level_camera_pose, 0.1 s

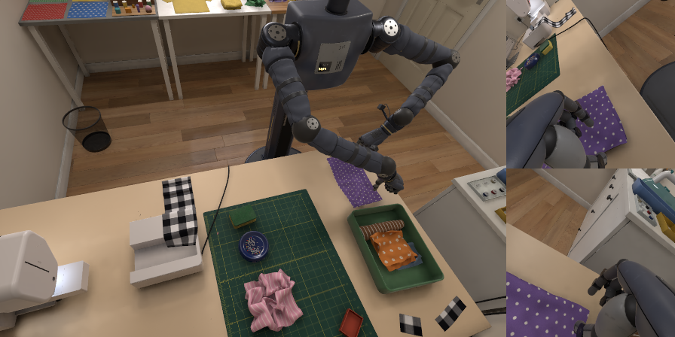R 612 860 549, 0 100 2, 99 0 16, 25, tips 15 19 124, 15 75 125, 7 43 74, -10 40 66, -21 39 60. L 571 860 757, 0 100 1, 94 0 35, 25, tips 15 -19 124, 15 -74 126, 6 -44 74, -10 -40 66, -21 -39 60. Base. Camera 1677, 6 81 58, 100 -8 0
R653715387500600502599500516025t500500500i500500500m500500500r500500500l500500500 L643715439500600501594500535025t500500500i500500500m500500500r500500500l500500500 B500500500

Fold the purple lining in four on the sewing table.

R649712387500600504600499507025 L644713439498600502591501542025m500500499l499500500
